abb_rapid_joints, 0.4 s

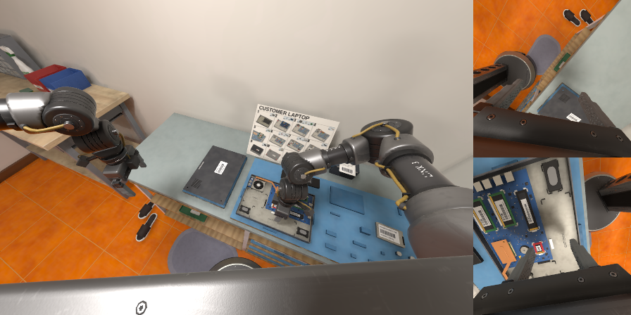R joints 76 28 -115 120 -67 -27 114, 361 -201 906, 1 0 -100, -90 44 0, 68. L joints 106 51 -115 121 -74 2 69, 440 339 1090, 0 0 -100, 100 0 0, 110. Torso joints 891. Base. Camera 126 -6 1581, 62 -3 -78, -5 -100 0
T_ROB_R: MoveAbsJ [75.6,28.4,-115.3,119.6,-67.2,-27.0,114.5], vmax, fine, tool0;
T_ROB_R: g_MoveTo 67.8;
T_ROB_L: MoveAbsJ [106.0,50.7,-114.6,121.4,-74.4,2.3,68.8], vmax, fine, tool0;
T_ROB_L: g_MoveTo 110.0;
Set_torso [891.3];
Set_base [0.0,0.0,0.0];

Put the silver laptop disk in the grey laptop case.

T_ROB_R: MoveAbsJ [75.1,49.6,-118.1,124.6,-60.7,-29.9,95.7], vmax, fine, tool0;
T_ROB_R: g_MoveTo 79.8;
T_ROB_L: MoveAbsJ [105.8,51.1,-114.8,121.2,-74.3,2.1,68.3], vmax, fine, tool0;
Set_torso [892.2];
Set_base [-0.1,-0.1,0.0];
